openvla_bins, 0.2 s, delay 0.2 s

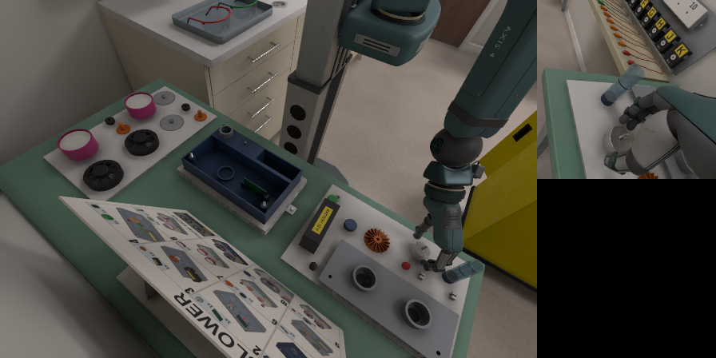R 344 153 568, -6 58 82, 3 82 -58, 46, tips 15 17 124, 24 77 125, 7 78 125. Base. Camera 563, 6 -58 -81

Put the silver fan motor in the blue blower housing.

128 128 128 128 128 128 118 128 131 128 128 127 128 128 126 128 128 128 128
